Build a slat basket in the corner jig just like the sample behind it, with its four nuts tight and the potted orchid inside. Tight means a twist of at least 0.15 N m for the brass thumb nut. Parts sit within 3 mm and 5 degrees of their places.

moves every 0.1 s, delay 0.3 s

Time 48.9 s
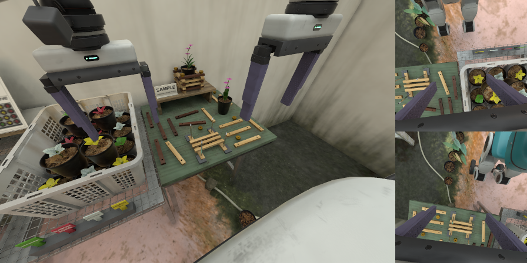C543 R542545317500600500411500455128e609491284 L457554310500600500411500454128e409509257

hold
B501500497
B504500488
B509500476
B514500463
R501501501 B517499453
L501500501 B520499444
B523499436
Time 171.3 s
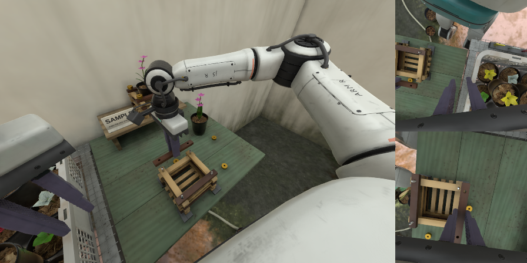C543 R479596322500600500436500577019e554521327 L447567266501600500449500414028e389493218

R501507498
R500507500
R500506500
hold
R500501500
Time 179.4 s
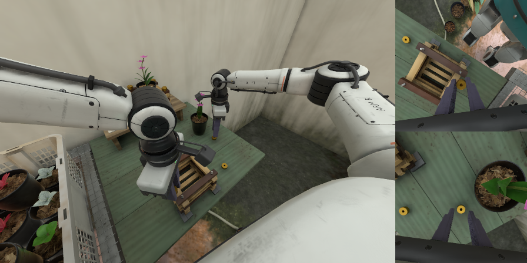C543 R522614369500600500502500600036e581533324 L484595288500600500483500402024e422496257

L513502498
L513504497500500501500
L511505497
L506507499
L502508500
L500507500
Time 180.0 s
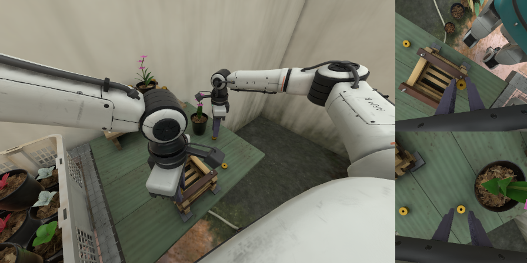C543 R522614369500600500502500600036e581533324 L488596287500600500482500402024e426496259

L500506500
hold
L500501500
hold
hold
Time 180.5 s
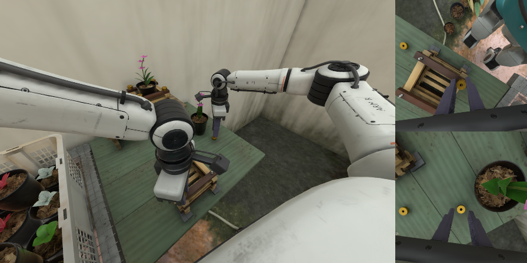C543 R522614369500600500502500600036e581533324 L490599287500600500482500402024e428498260

L500501500500525500500e496506503
L500501500500549500500
L500501501500558500500e491517506
L500501501499558500500
R500500500 L500501501499558500500e492516505
L501501502500558499500
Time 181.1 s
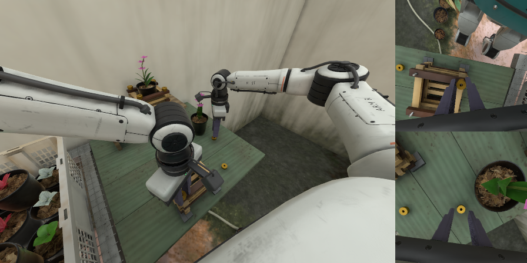C543 R522614369500600500502500600036e581533324 L489600287499600500440500420024e426501262

L501501502500559500500
L501501502500559500500e496514504
L502501502500558499500
L503501502500558499500e497512503
L503501502500558499500
